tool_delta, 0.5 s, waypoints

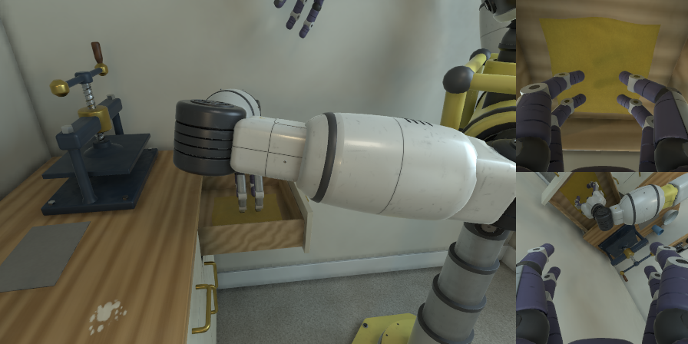R 87 -11 1030, -56 82 -9, -41 -36 -84, 202, tips 29 -117 235, 29 116 235, -29 116 235, -29 -116 235. L -43 611 954, 0 100 1, -15 -1 99, 73, tips 30 48 235, 29 -50 235, -29 -51 235, -29 49 235. Camera 1350, -1 46 89, 100 1 0

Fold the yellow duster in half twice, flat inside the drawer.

R500500500i500500500m500500500 L422569492501500474464t500481500i500517500m500518500r500482500
